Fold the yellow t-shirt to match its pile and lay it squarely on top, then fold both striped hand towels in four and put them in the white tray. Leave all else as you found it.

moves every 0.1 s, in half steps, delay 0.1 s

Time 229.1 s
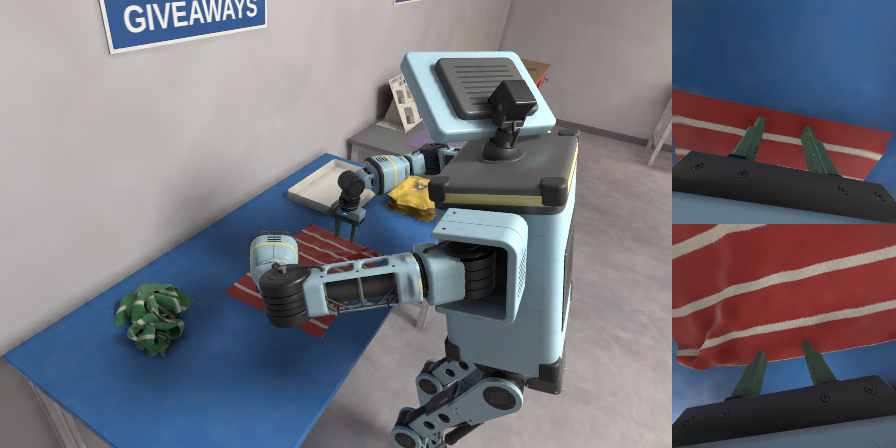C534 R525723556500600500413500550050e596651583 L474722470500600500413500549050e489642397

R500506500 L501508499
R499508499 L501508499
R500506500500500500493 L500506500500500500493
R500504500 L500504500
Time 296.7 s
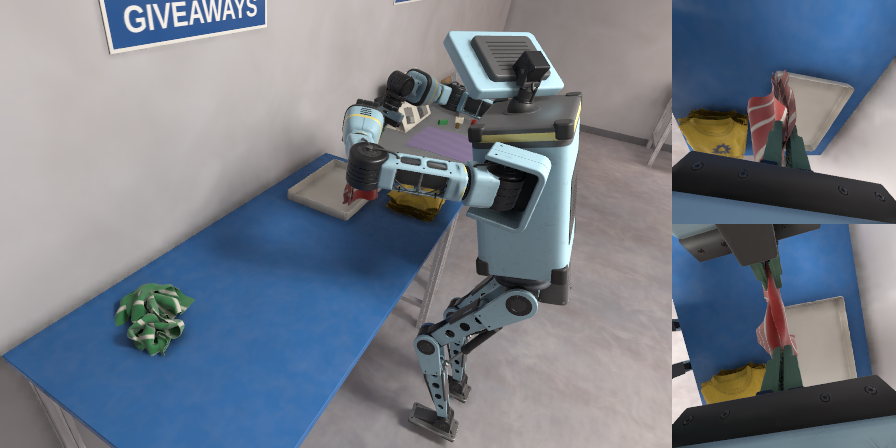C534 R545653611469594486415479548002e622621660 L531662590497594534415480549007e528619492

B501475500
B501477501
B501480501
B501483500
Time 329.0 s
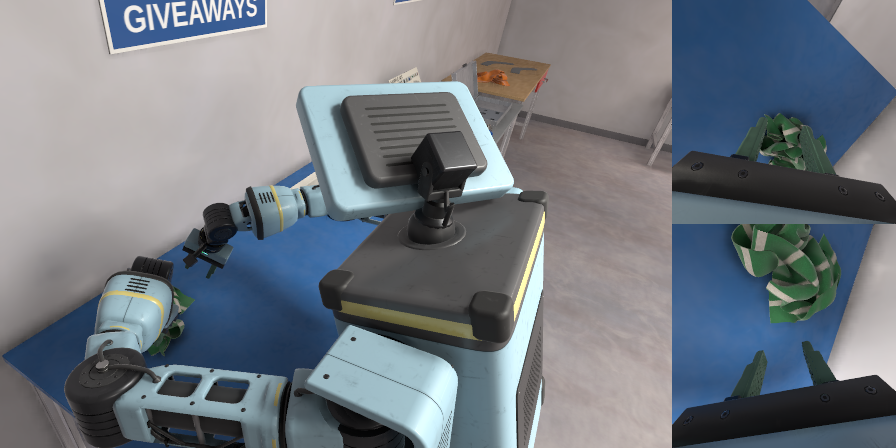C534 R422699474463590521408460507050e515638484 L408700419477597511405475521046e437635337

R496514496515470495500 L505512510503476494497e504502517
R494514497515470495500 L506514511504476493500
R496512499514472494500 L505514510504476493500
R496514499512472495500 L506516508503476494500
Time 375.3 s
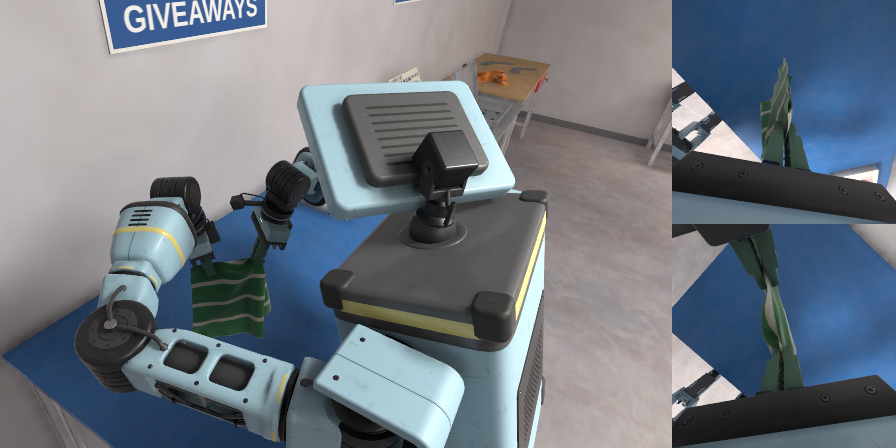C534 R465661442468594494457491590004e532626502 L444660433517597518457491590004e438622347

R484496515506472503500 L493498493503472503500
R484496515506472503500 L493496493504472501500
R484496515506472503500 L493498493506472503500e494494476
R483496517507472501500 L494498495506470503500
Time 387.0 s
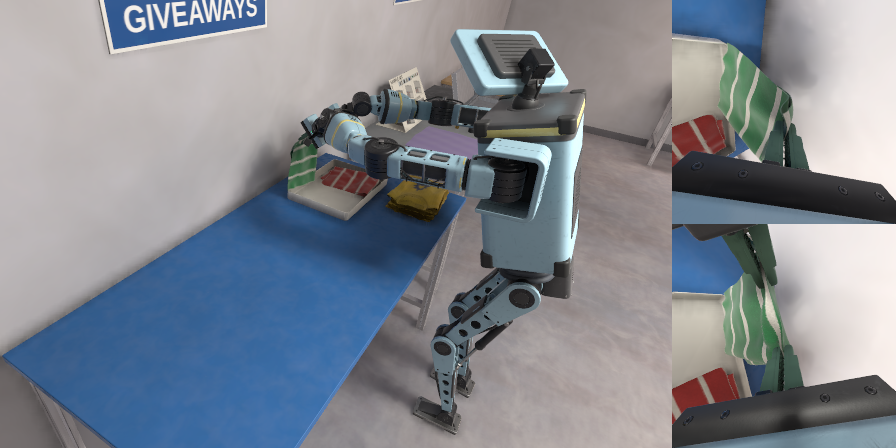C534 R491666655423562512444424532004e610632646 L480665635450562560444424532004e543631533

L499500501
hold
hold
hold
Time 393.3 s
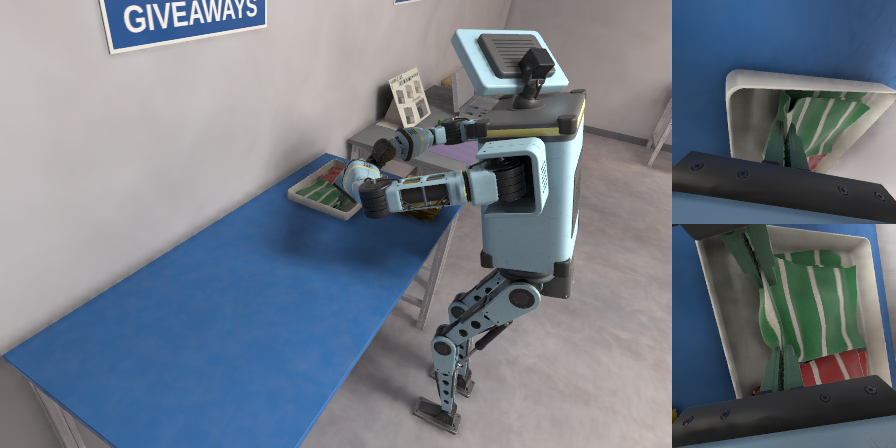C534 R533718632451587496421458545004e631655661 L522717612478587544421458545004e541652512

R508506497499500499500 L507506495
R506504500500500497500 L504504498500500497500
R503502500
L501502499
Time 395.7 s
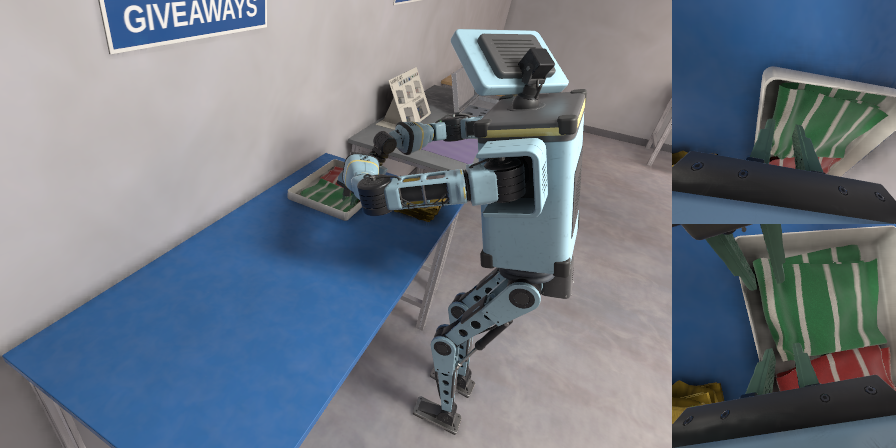C534 R541713628466593488416475548026e631652663 L529712608494593536416476548026e540649512

R508492497498500496500 L507492493
R508492494 L507494495498500496500
R508492497499500499500 L507494495
R510494498 L507492495
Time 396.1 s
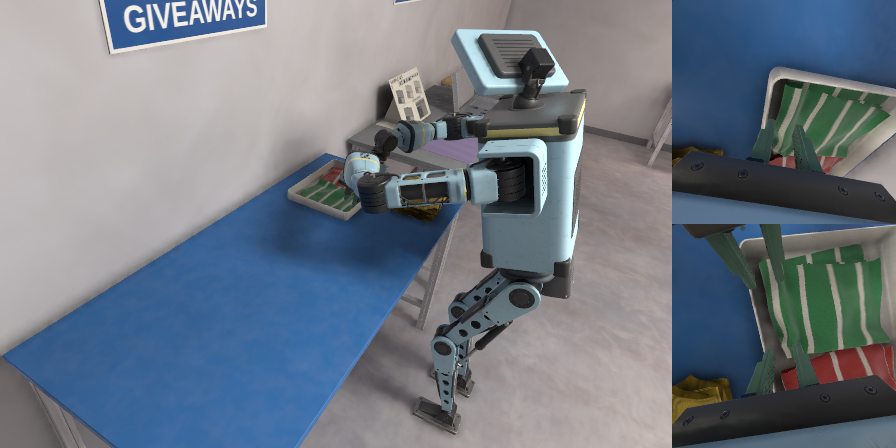C534 R543712627468594487415478548026e631651663 L531710607496594534415478548026e539648511

R510494498499500499500 L505494494
R507496498 L504494496499500499500
R503498500
L503498500
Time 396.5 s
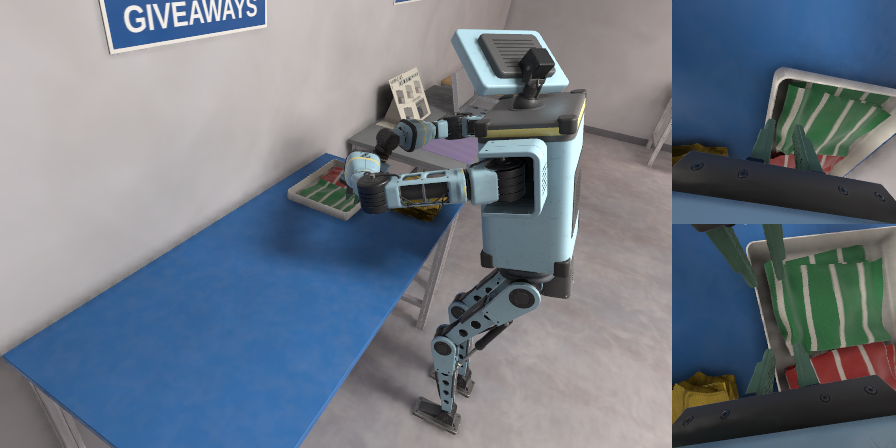C534 R544711627468594486415479549026e632651664 L532709606496594534415479548026e539647510

hold
hold
R503494500 L500494497
R507486501501500499505 L501486493500500500505
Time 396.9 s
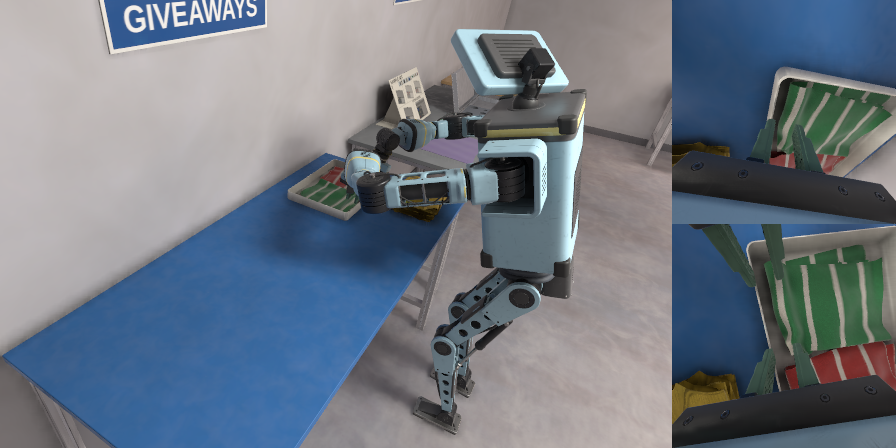C534 R544711627468594486415479549026e632651664 L532709606496594534415479549026e539647510

R513470504 L502472486
R519460506500500500504 L505460480500500500504
R522454509e517474523 L503454479
R522454509500500500504e515472522 L505454480500500500504
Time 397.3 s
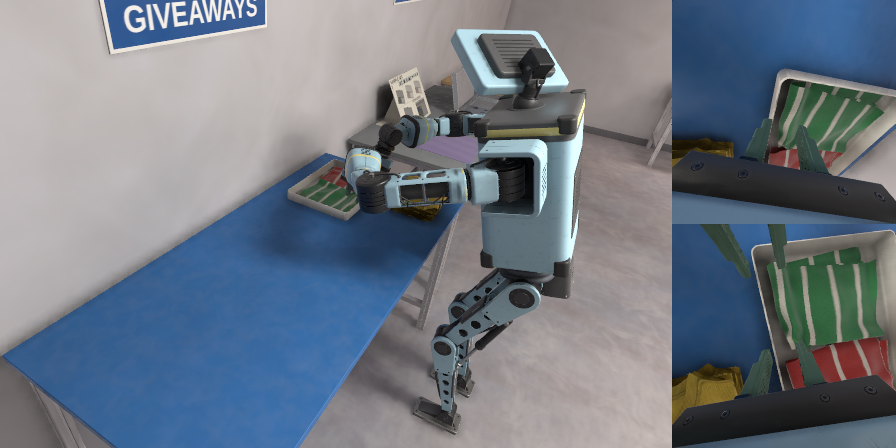C534 R547705628469594487415479549035e634648667 L533703603496594534415479549034e538645507

R522454509 L503456479
R520458507 L505456480
R516468506 L505468483
R509480502 L501480490
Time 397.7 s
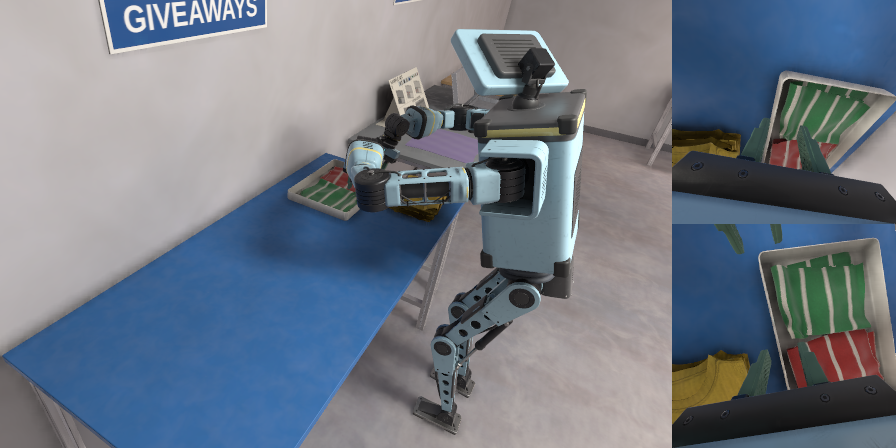C534 R551695629469594487415479549039e638643671 L534694598496594534415479549038e536640502

R504492501 L498492496
hold
hold
hold
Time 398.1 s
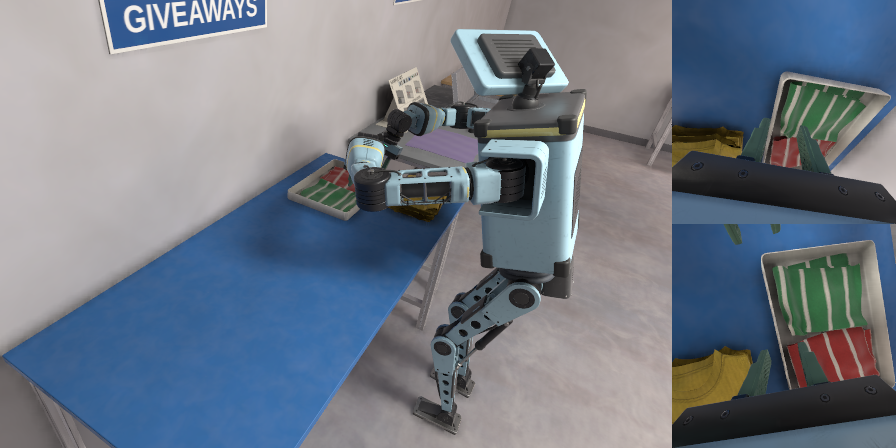C534 R553693630469594486415479549039e639642672 L534691597496594534415479549038e535639500

R500498500 L501498501
R500496500 L500496500
Re496506507 L500496500e493504499
Re493516510 Le487512499
R500500500e492522512 Le484520499
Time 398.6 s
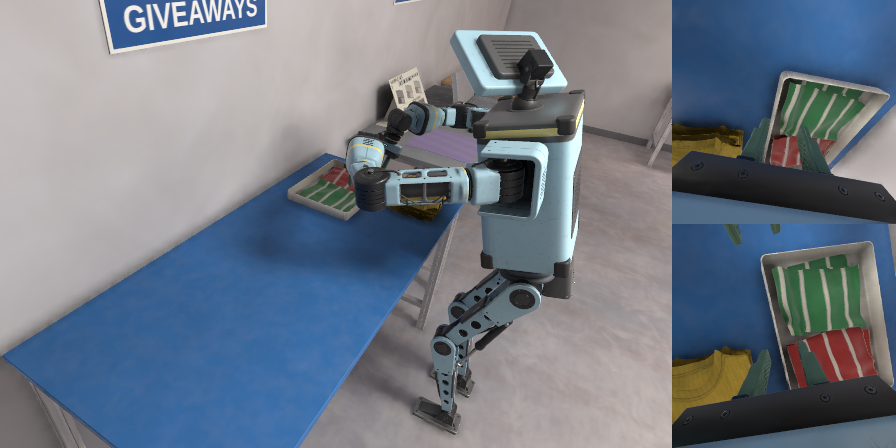C534 R553692630469594486415479549039e638642672 L534691597496594534415479549038e535639500

Re492520512 Le486520501
Re492524512 L500496500e486524501
Re489528512 Le485528502
R500498500e489528512 Le485528502
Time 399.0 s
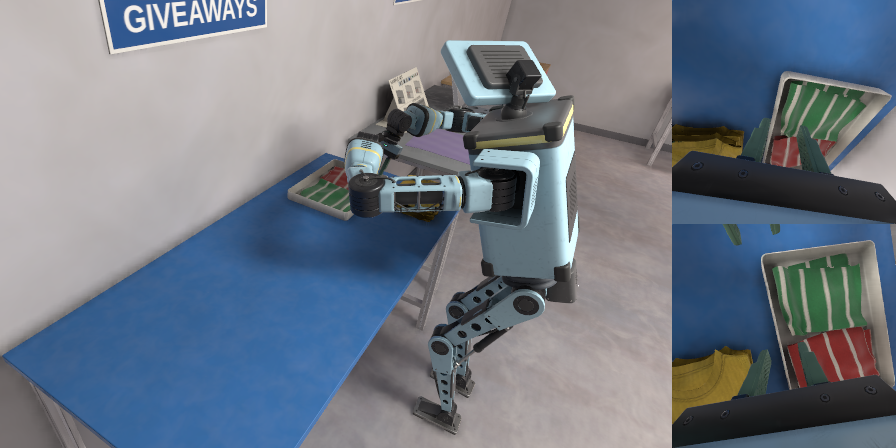C534 R552692630469594486415479549039e636649675 L534691597496594534415479549038e531645501

Re489530512 Le486530504
Re489530509 Le488528505
R500500500e489530506 L500500500e489528506
Re489526506 L499500501e490526505
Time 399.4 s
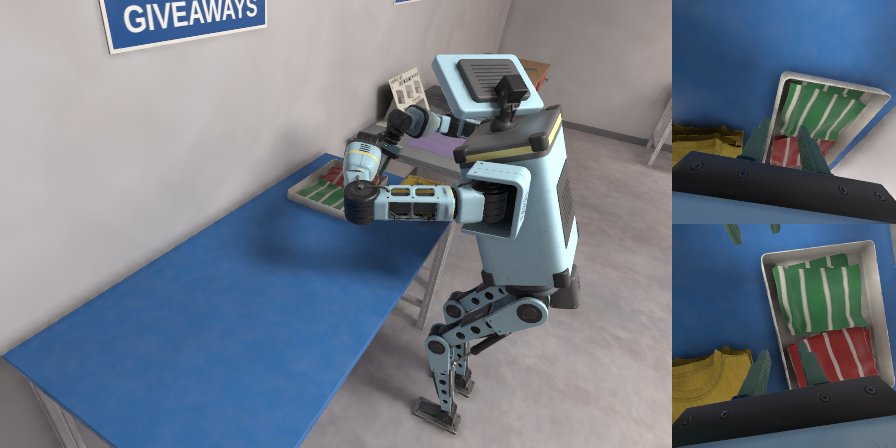C534 R552692630469594486415479549039e634654677 L534690597496594534415479549038e529650501

R501500499e489526506 Le492526506
Re490526505 Le492524506
R500500500e492522503 Le493522505
R500502500e492518503 Le493520505
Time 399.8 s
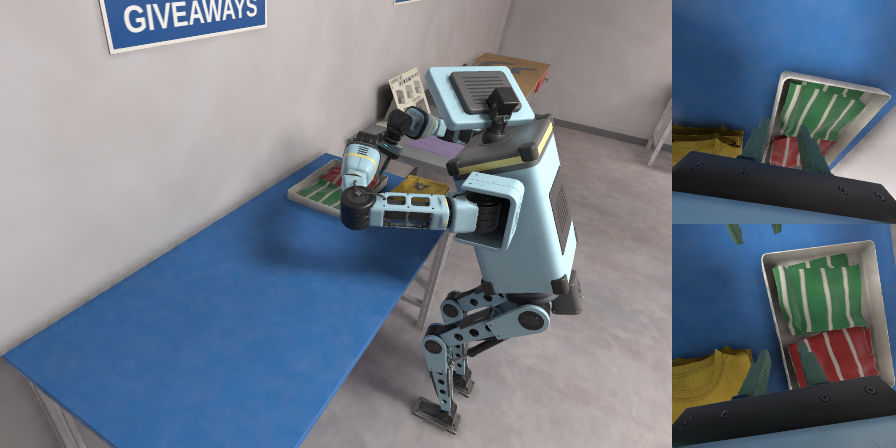C534 R553692630469594486415479549039e632661678 L534691597496594534415479549038e527657503

Re493516502 L500502500e496516504
Re494514500 Le497514503
R500502500e496510502 Le497508503
L501504501
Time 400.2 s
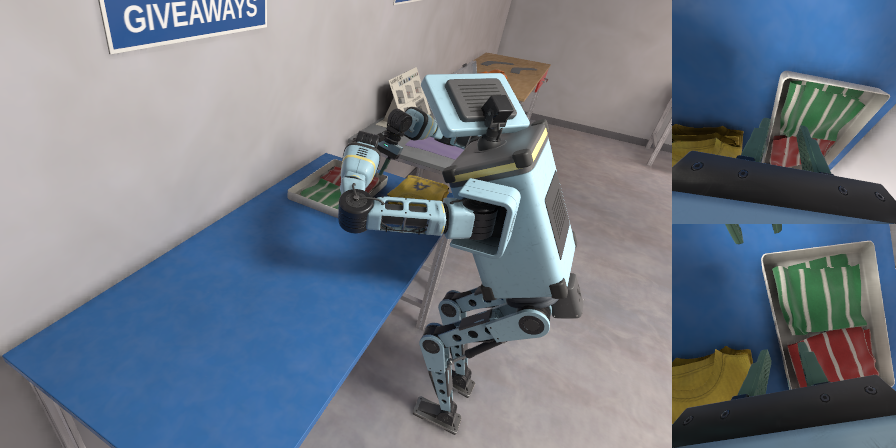C534 R553692630469594486415479549039e630664679 L534691597496594534415479549038e526660504

hold
hold
R500502500
hold
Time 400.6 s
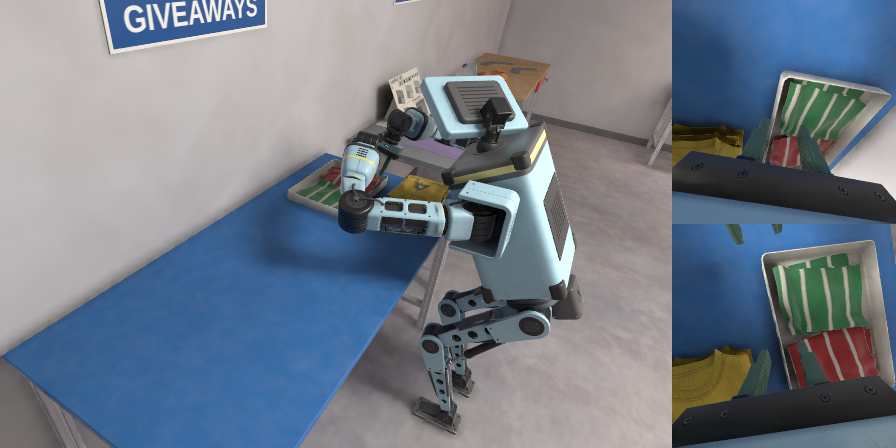C534 R553692630469594486415479549039e630664679 L534691597496594534415479549038e526660504

hold
L497502500499502501500
L495502503499504504497
L489502509496508507500
L484504512494512513496
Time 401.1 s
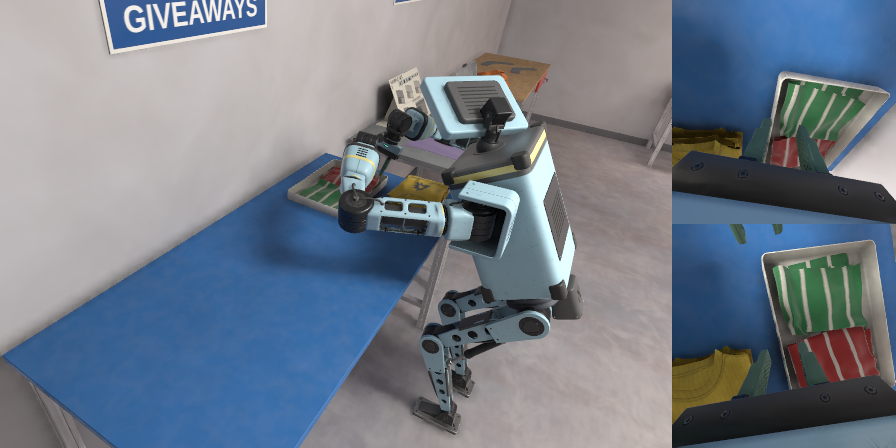C534 R553692630469594486415479549039e630664679 L533691598495594533417478551035e526660505

L480504517491518519500
L476506521490522520495
L472506523490524520500
L472508523488524522496
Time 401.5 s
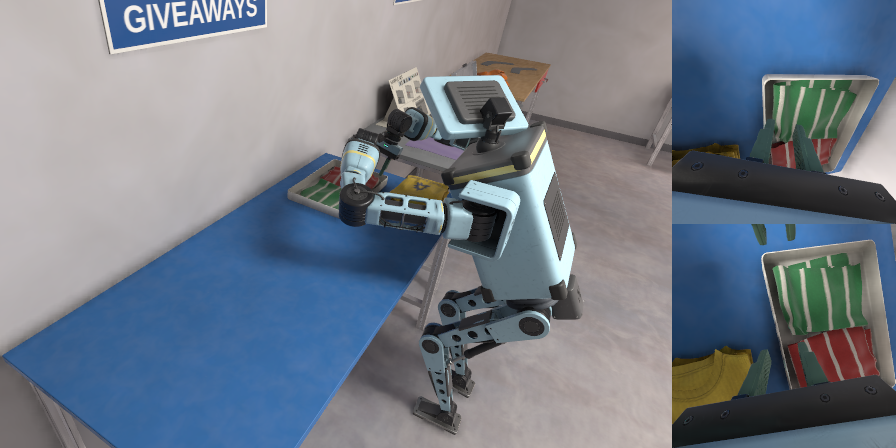C534 R553692630469594486415479549039e630664679 L528692602487595528428471563026e526658510

L472508523488524522500
L473510521490524520495
L472510523490526520500
L472510523490524520495
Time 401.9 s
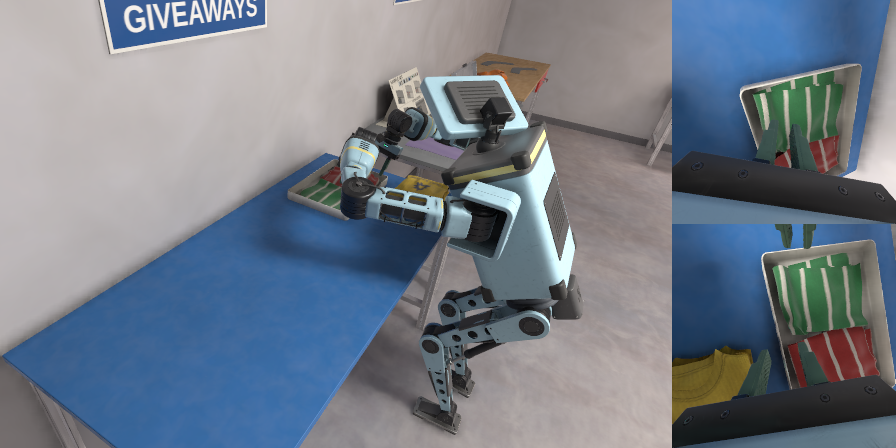C534 R553692630469594486415479549039e630664679 L522694606477594524446467577017e527656516

L472510523491524519500
L472512523492524517496
L472510523492524517500
L473512524491524516500
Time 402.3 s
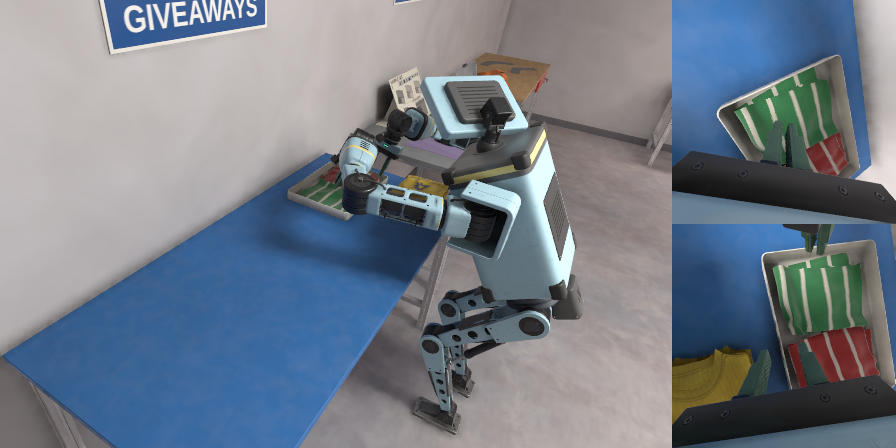C534 R553692630469594486415479549039e630664679 L516696611468592522466467588007e529655521

L472512526491524516500
L470512524491524516493
L472512523492524517500
L472514523491524516500
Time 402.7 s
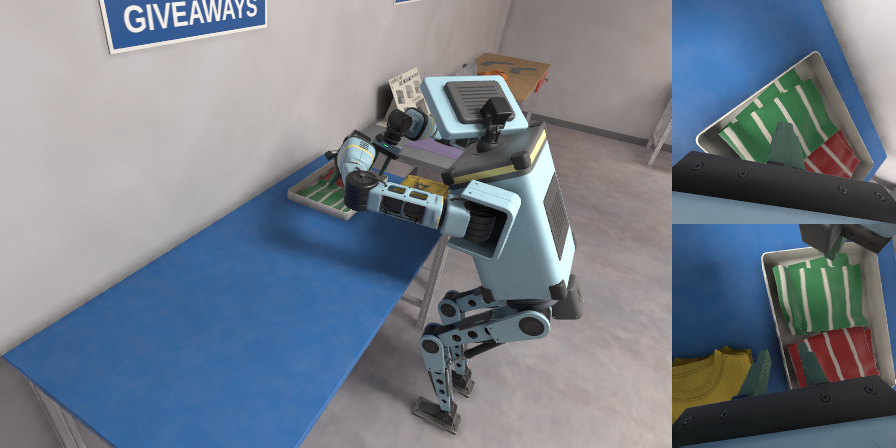C534 R553692630469594486415479549039e630664679 L510699617461589523486470594000e530655526

L473514524492524515500
L472514526492524515500e507498519
L472516526492526515500e507498519
L472516526491526513500
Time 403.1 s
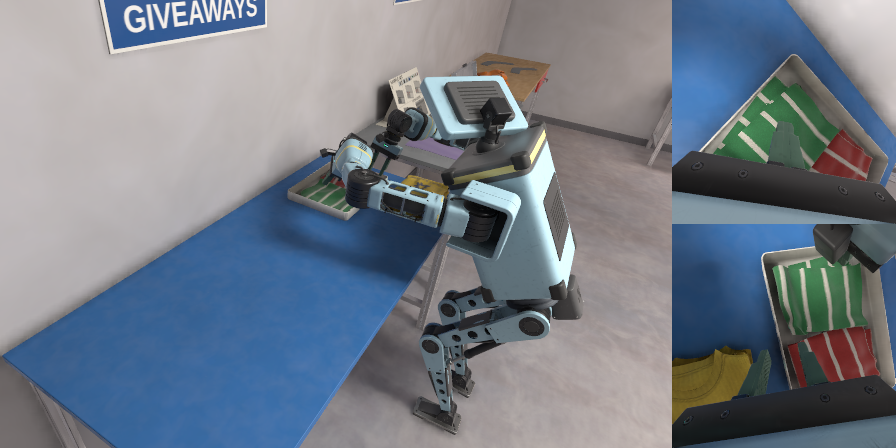C534 R553693630469594486415479549039e630664679 L503702623455586525510476597000e532655531

L470518524491528513500
L470522524489528515500
L470520524489528515500
L473520527491528513500
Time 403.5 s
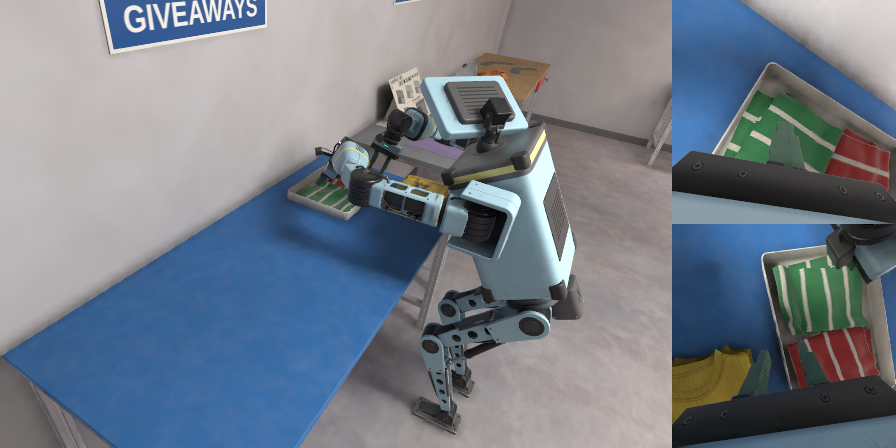C534 R553692630469594486415479549039e630664679 L497707628452583528531486594000e534657536

L470520527489530512500
L472522526489530512500
L476518521492524509500
L481514518493518507500
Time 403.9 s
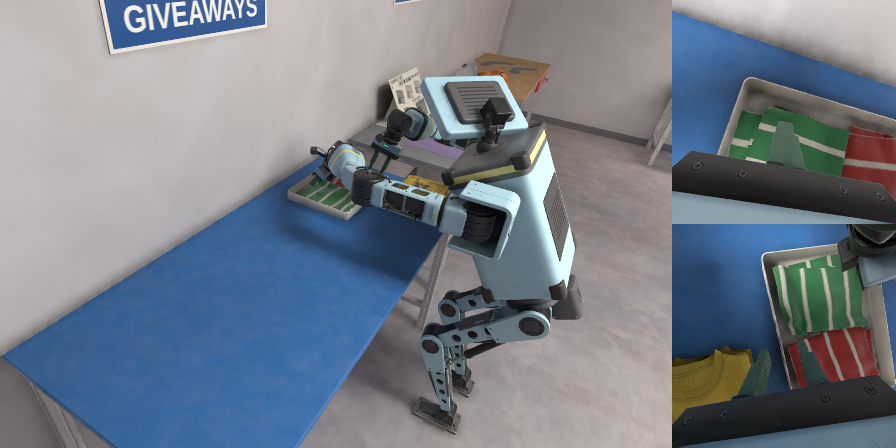C534 R553692630469594486415479549039e630664679 L491711634452581532551496586000e537660541

L487510512495514506500
L492508506497508503500
hold
hold
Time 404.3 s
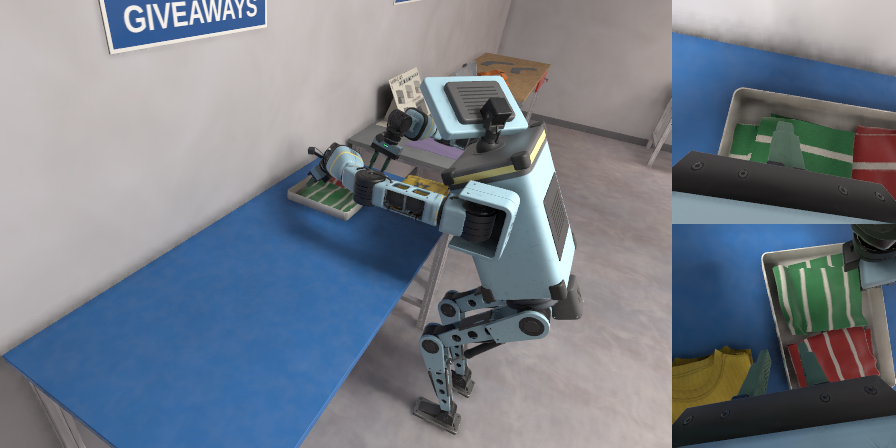C534 R553692630469594486415479549039e630664679 L489712635452581533556500583000e538661543

hold
L499500501
L496502502
L495506503
L493506505
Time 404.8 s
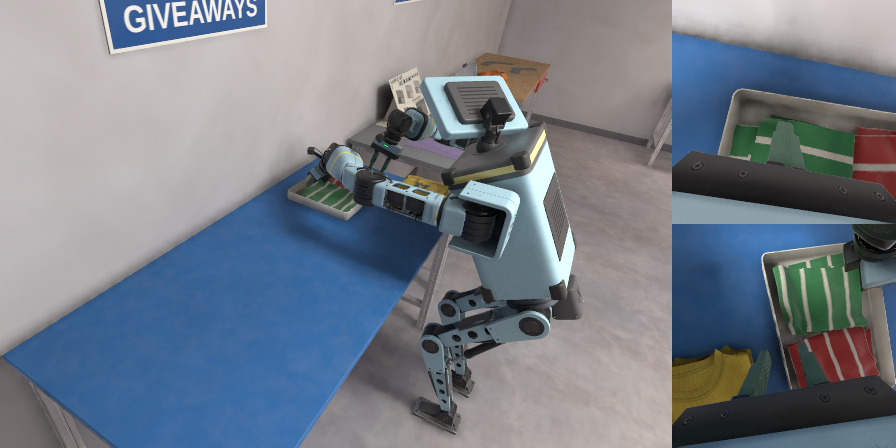C534 R553692630469594486415479549039e630664679 L489713636452581534556499583000e538661543

L492506506
L492506503
L492508503
L492508503
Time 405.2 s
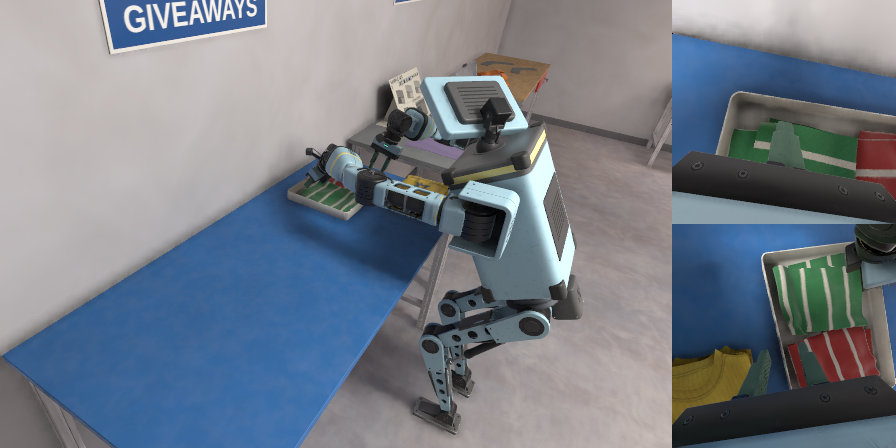C534 R553692630469594486415479549039e630664679 L487714637452581534556499583000e540663546

L493508505
L492508503
L493510505
L493510505
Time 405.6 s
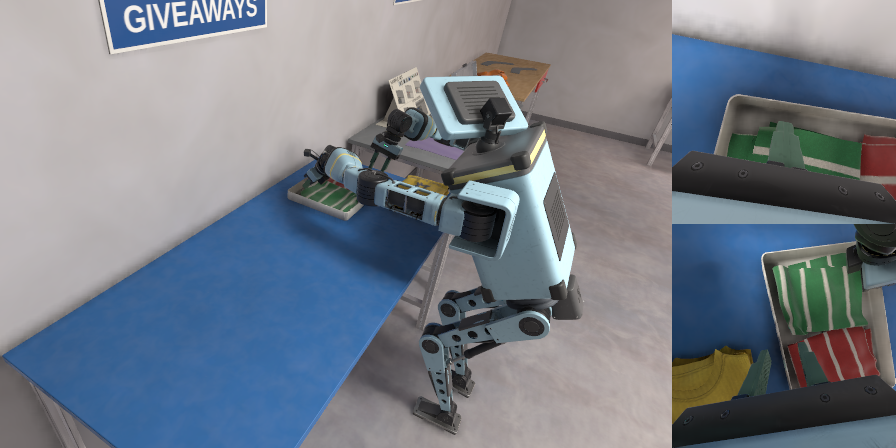C534 R553692630469594486415479549039e630664679 L485716638452581534556499583000e542664548

L493508505
L492508503
L495508503
L495508503
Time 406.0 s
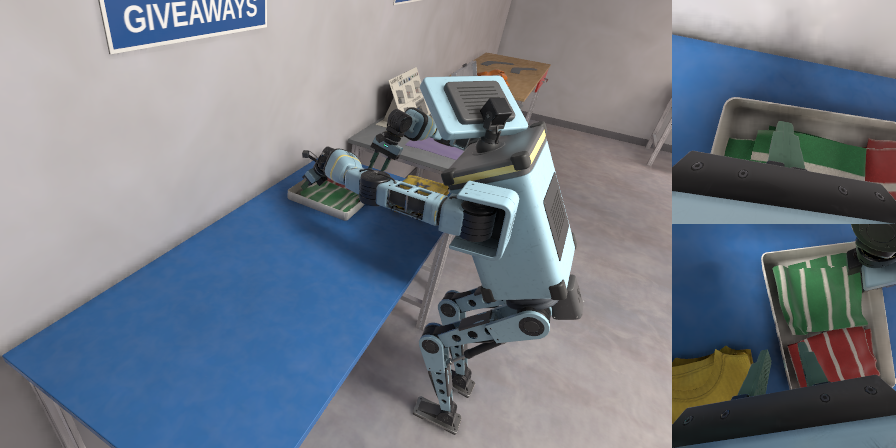C534 R553692630469594486415479549039e630664679 L484718638452581534556499583000e544665550

L496508502
L499506501
hold
hold
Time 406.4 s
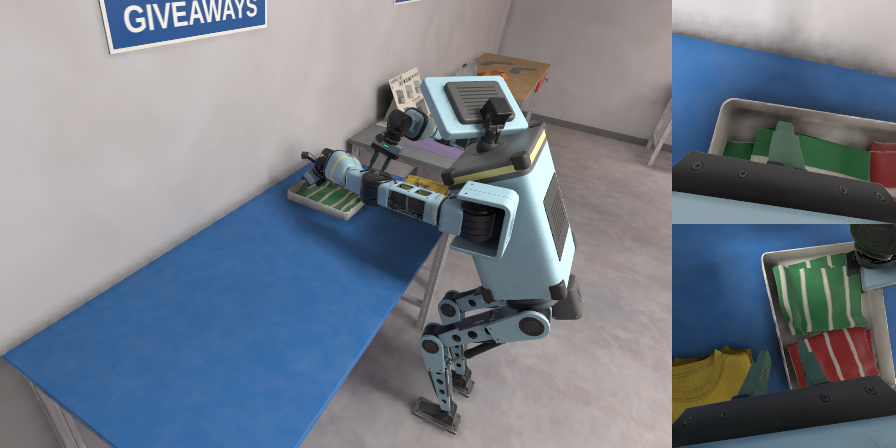C534 R553692630469594486415479549039e630664679 L483719639452581534556499583000e545666552

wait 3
L500502500
L500504500
L500506500
hold
L499502499
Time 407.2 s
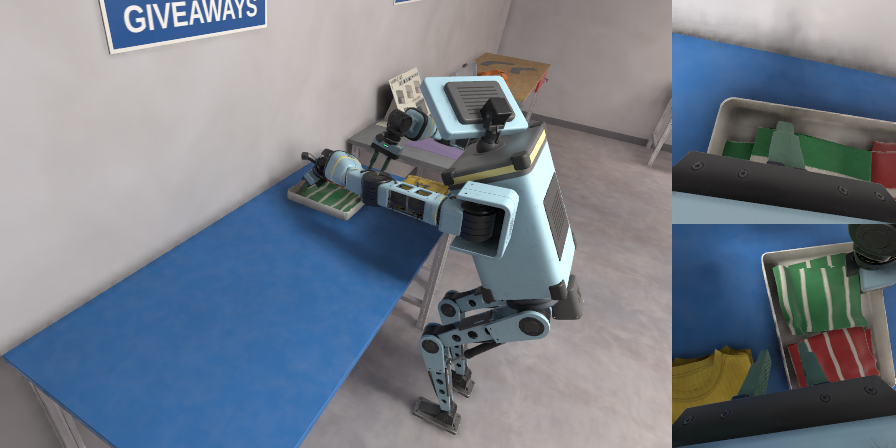C534 R553692630469594486415479549039e630664679 L483720639452581534556499583000e545667552

L498502496
L498504493
L497504492
L497504492
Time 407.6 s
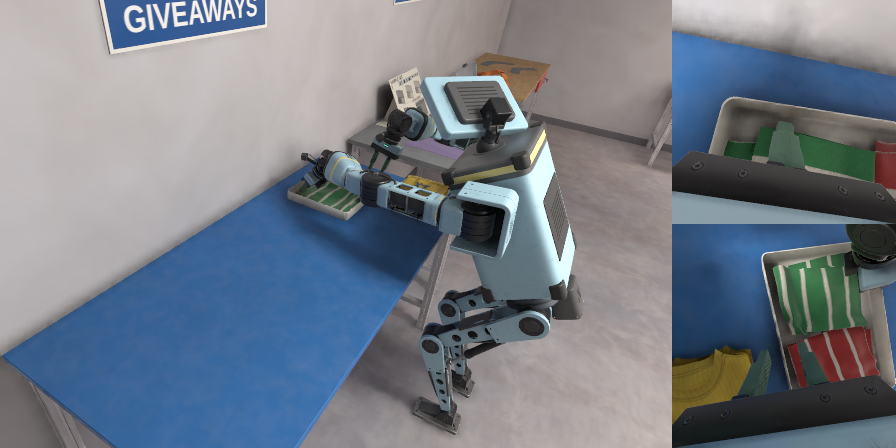C534 R553692630469594486415479549039e630664679 L483721638452581534556499583000e544667551

L497504492
L497504492
L495504493
L497504492
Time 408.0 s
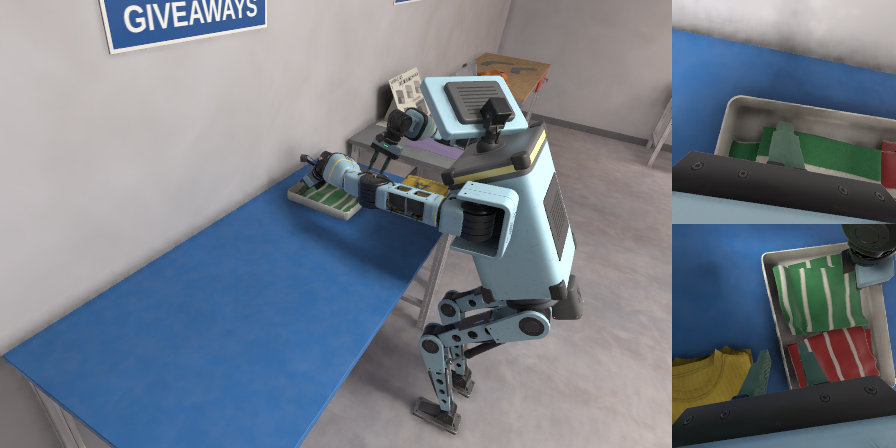C534 R553692630469594486415479549039e630664679 L482721636452581534556499583000e543667549

L497504492
L495504490
L497504492
L497504492
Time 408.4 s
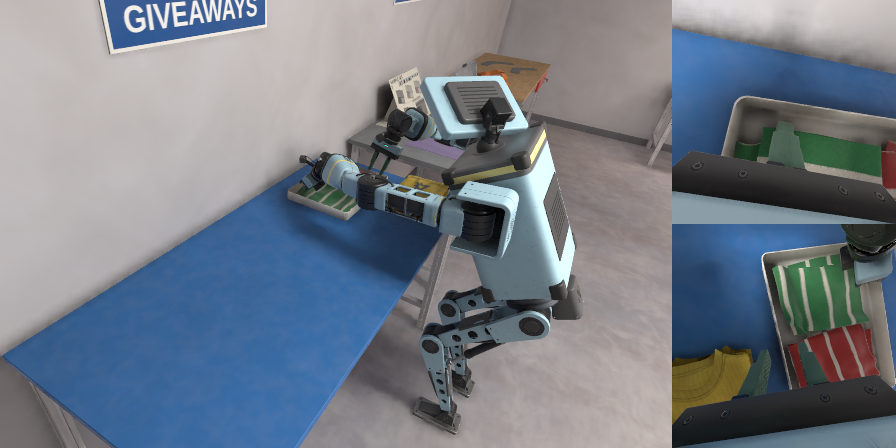C534 R553692630469594486415479549039e630664679 L481721635451581534556499583000e541667547

L495504490
L495504490
L497504492
L498504493
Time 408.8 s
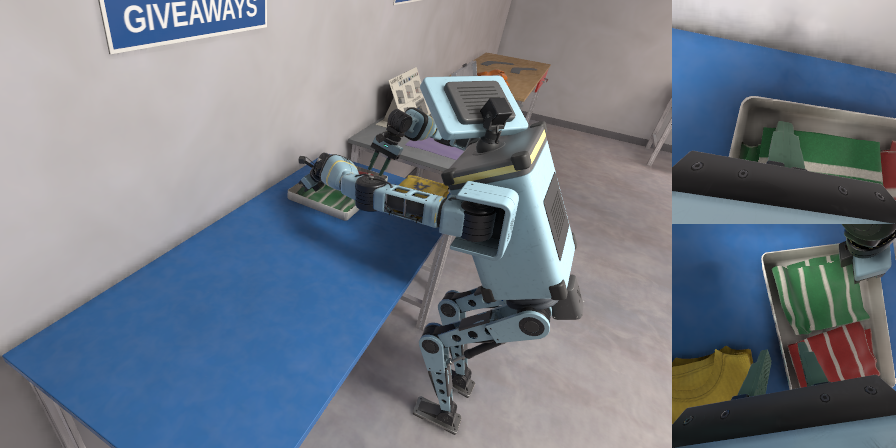C534 R553692630469594486415479549039e630664679 L481721633451581534556499583000e540667545

L498504493
L498504496
hold
hold
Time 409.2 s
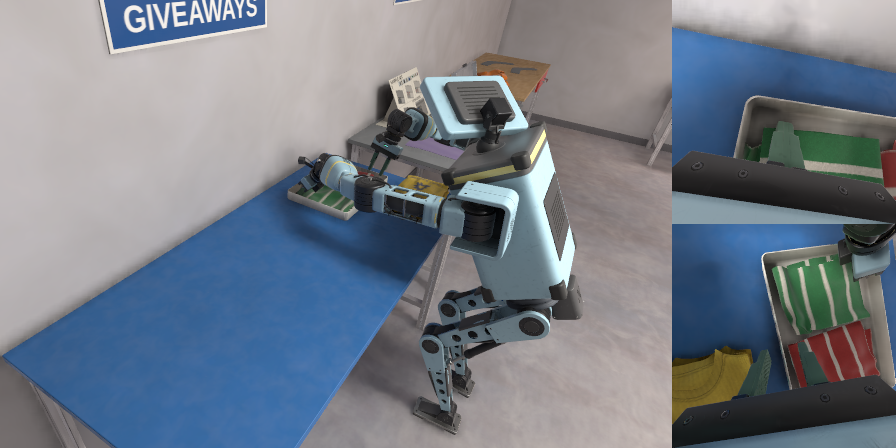C534 R553692630469594486415479549039e630664679 L480721632451581534556499583000e539667544

L501496499
L503486497
L507470495
L514456494500502500510
L519450490
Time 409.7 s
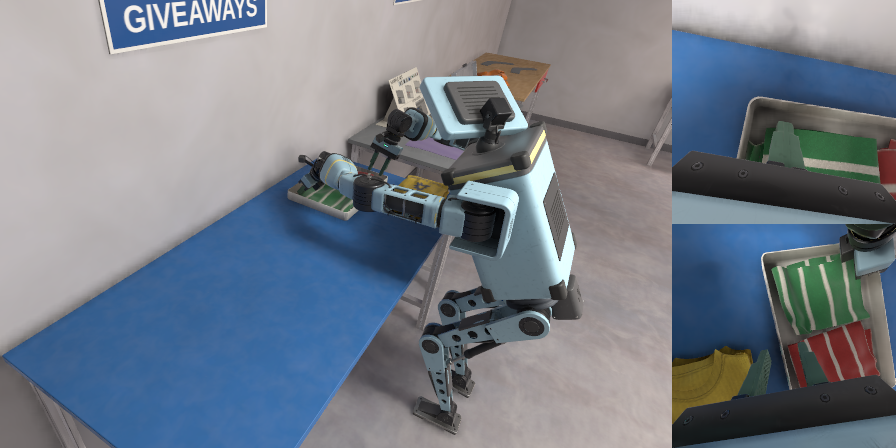C534 R552693630469594486415479549039e630664679 L481718631452581534556499583000e538666542

L521450489500500500511
L522454487
L526456486499500499508
L530458481
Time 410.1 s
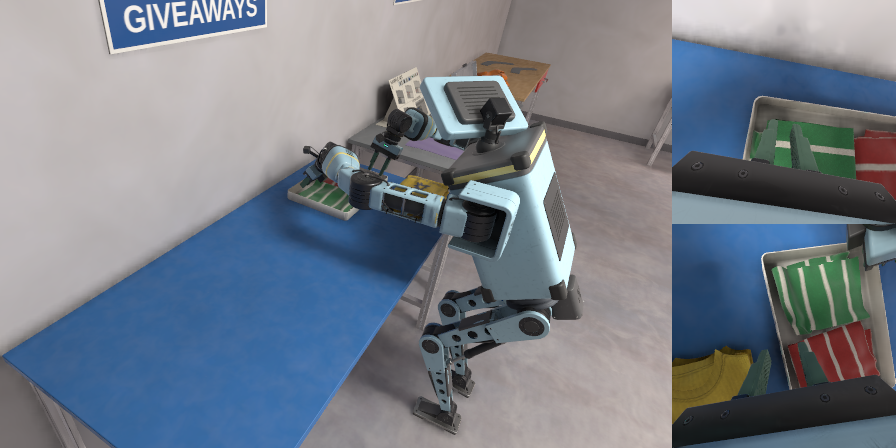C534 R553692630469594486415479549039e630664679 L485708629451581534557499582019e534660536

L530460481500500500503e487470472
L525472484
L515484489
L507494495
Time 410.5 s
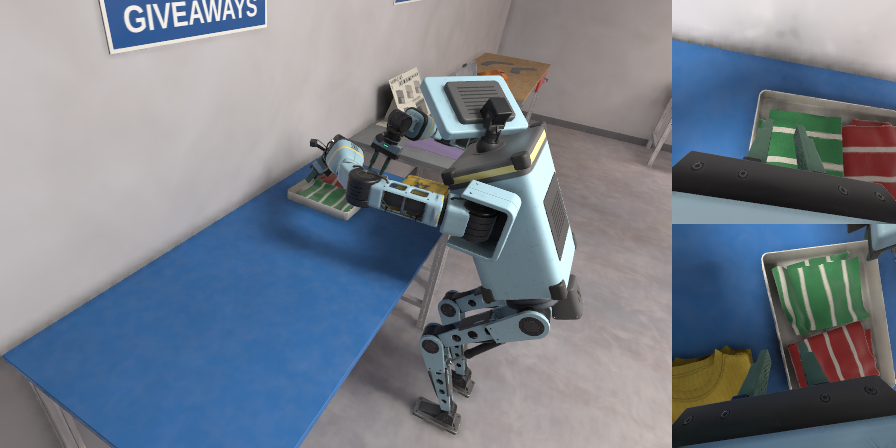C534 R553692630469594486415479549039e630664679 L492700625452581534557500582030e531654529

hold
hold
hold
R501498501500498500503 L504498496501498499500
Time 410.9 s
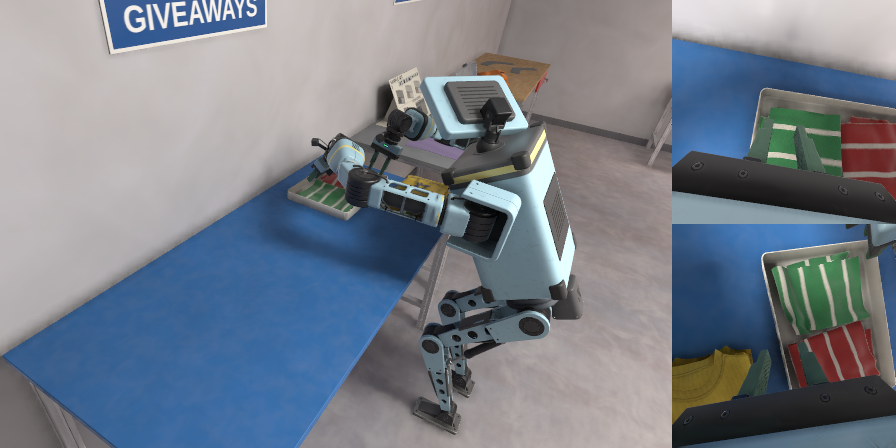C534 R553692630469594486415479549039e630664679 L492699625452581534557500582030e531654529

R504494504501498499505 L507492490503494497506
R507486507 L515484481503488494500
R512480508503502500505 L523478472505484491509
R518472513504502498500 L530472460508480488500
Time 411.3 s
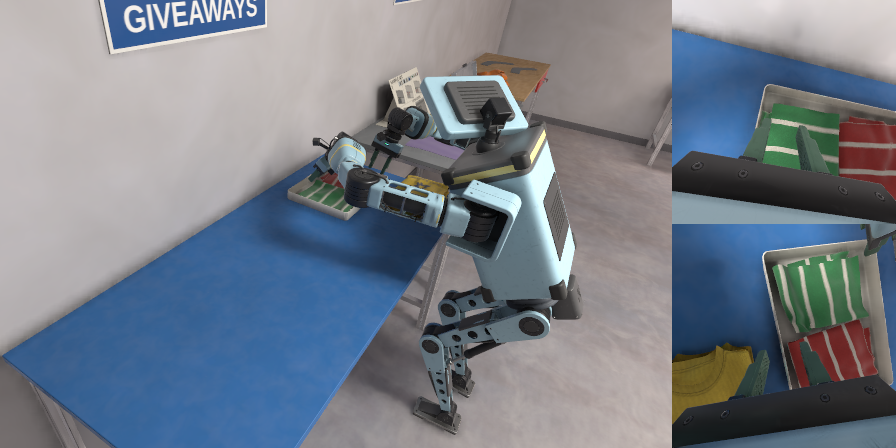C534 R554691631470594487415479548049e631663679 L495697622452582532552496586042e531653527

R521468516505500497504 L537466450508474485507
R522466517505500497500 L538464445506472484500
R524468519505502497505 L537464444508472485507
R522468517505502497500 L537466444506472484500e493478456
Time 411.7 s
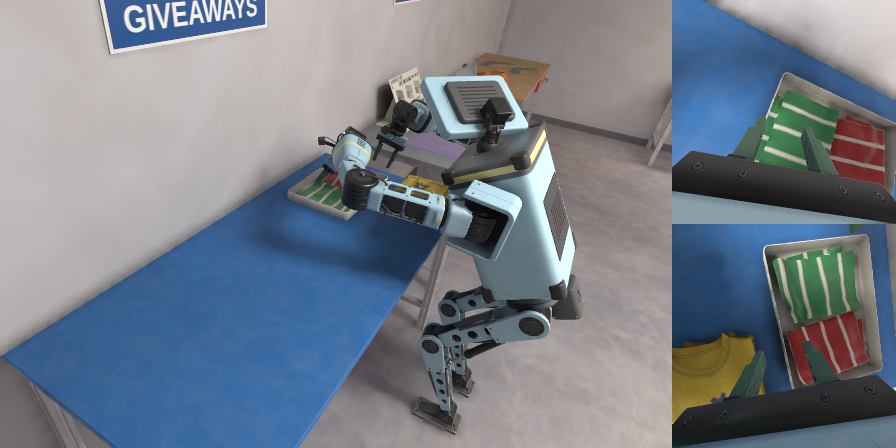C534 R558684634471595490415479548058e633659680 L502689611455585529534487593056e528650519

R524470516507502495504 L535468443506470484505
R522470517507502495500 L534468444506470484500
R522470517507500495504 L532470443503472484504
R522470517507500495500 L532470443503472484500
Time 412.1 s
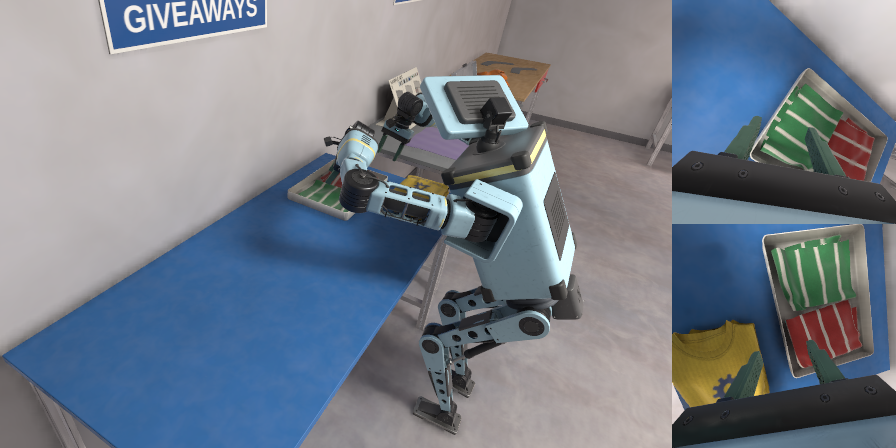C534 R563677638474596495415479548066e635655682 L509682599459588524512479597066e527646510

R525472517507502495504e516470506 L531472442503472484504
R525472517507502495500e523456507 L529472440503472484500e499494480
R524474516507502495504e514470505 L528472442503470484503e501486460
R524474516507502495500e524454506 L526476440505470483500e505480456
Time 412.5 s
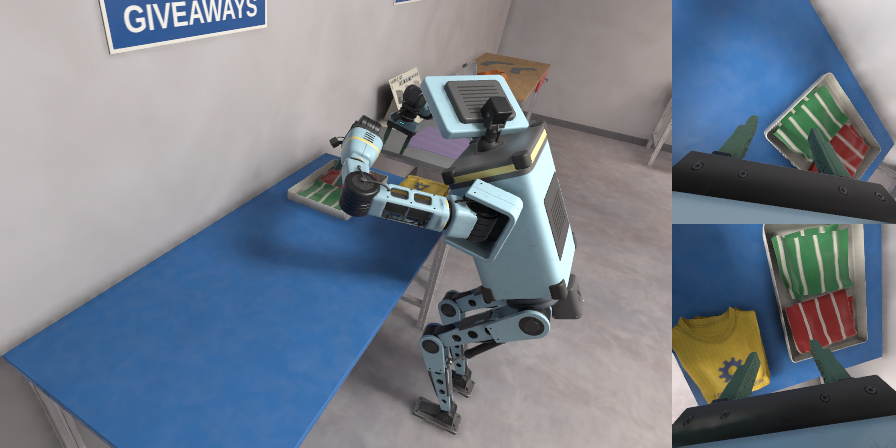C534 R568671642477597500415479548074e638648683 L516676586465592518489477597073e526644502

R525476514507502495503e527448503 L526476438505470483504
R525470517508502497500e526454501 L526472438503472484500
R525478517508502494503e518470500 L525476439503472484500
R521480513507502495500e517470499 L518480449504476487500
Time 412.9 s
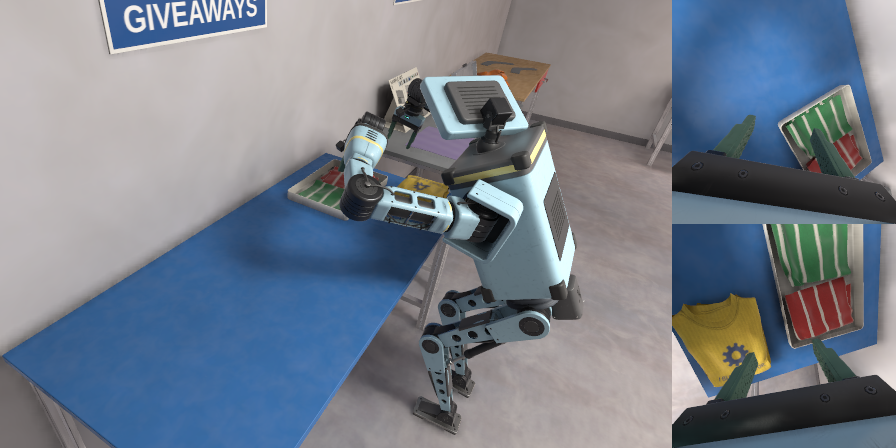C534 R574665645480598507415479548080e644638683 L522670572473595515463476590077e527641490

R516486509505502497500e516478501 L515488460502480489503
R512490508e510482498 L510490474501488490500
R506494505501500499500e511484499 L506494484500492494500
R503498503501500499500
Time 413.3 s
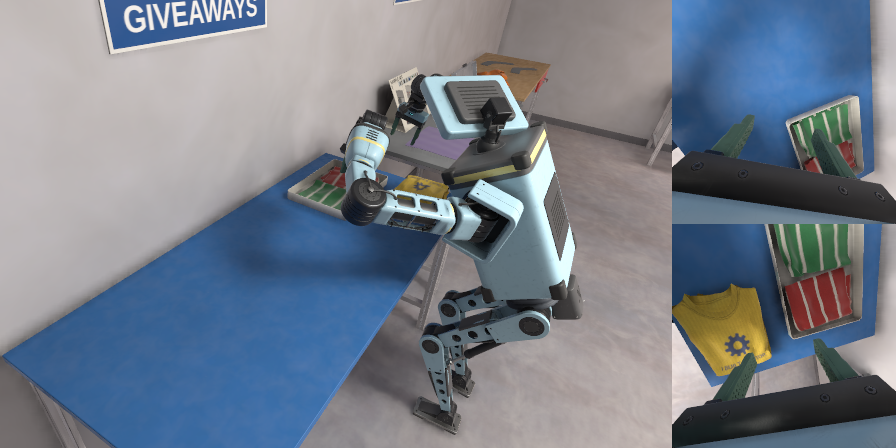C534 R577662647482598510415480548080e647633683 L524668565478597513452477585080e528641485

L500500497
R500500500
hold
hold
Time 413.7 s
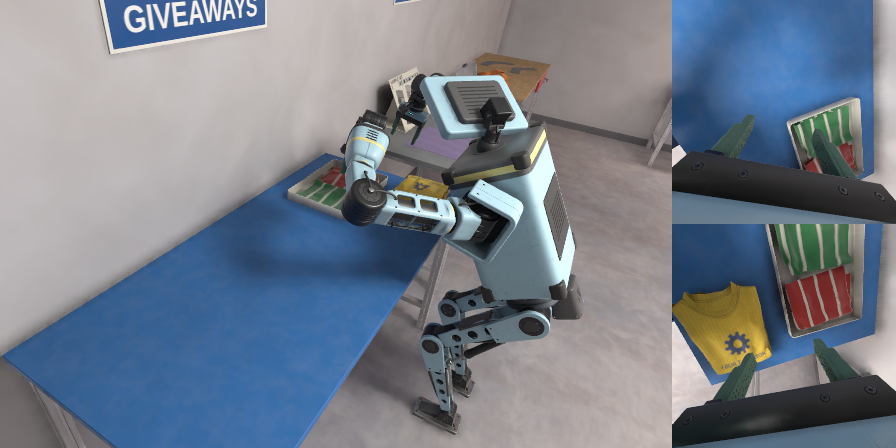C534 R577662647482598510415480548080e647633683 L524668565478597513452478585080e528641485

hold
hold
hold
hold
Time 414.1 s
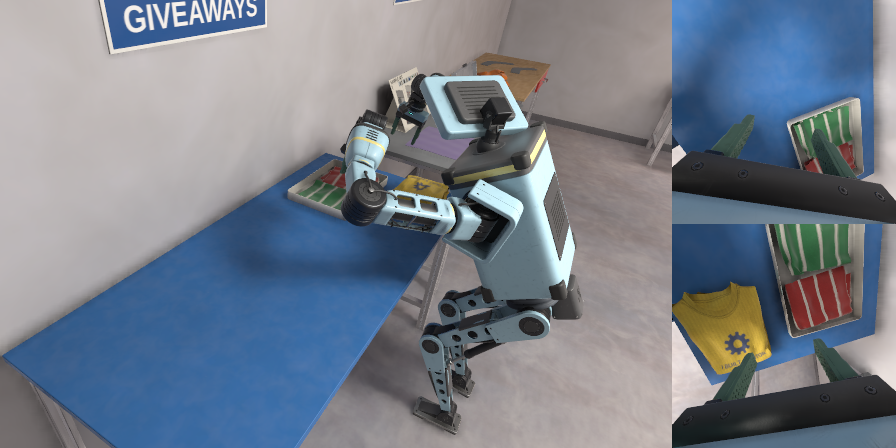C534 R577662647482598510415480548080e647633683 L524668565478597513452478585080e528641485

done
